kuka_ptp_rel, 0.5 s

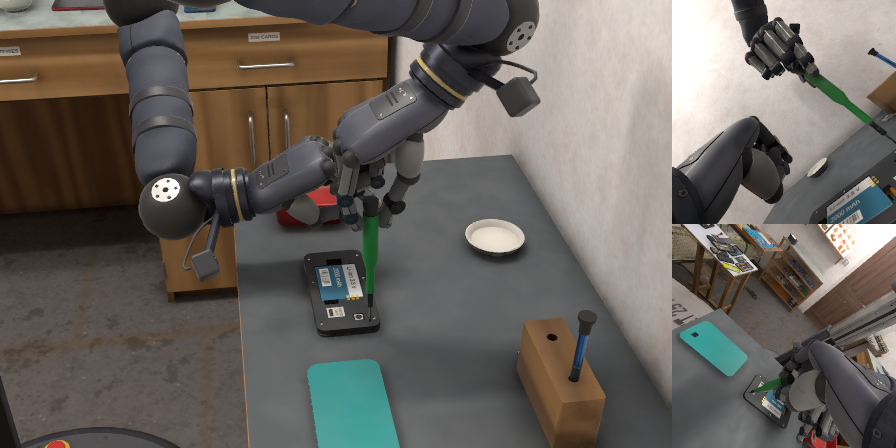R joints 75 17 -103 59 105 -102 -157, 494 -154 1021, -5 5 -100, -95 -32 3, 2, tips 16 37 124, 16 62 125, 7 45 63, -10 43 56, -22 42 51. L joints 21 -2 -84 60 -76 -89 106, 490 -36 961, 83 26 -49, -51 2 -86, 0, tips 21 -44 81, 17 -48 124, 6 -44 74, -10 -40 66, -23 -38 60. Torso joints 920. Base. Camera 509 -868 1489, -6 83 -56, 100 7 -1

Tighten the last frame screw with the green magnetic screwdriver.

R: PTP_REL {A1 0.36, A2 0.44, A3 0.24, A4 0.97, A5 0.15, A6 -0.28, A7 0.56}
R: GRIP(0.0)
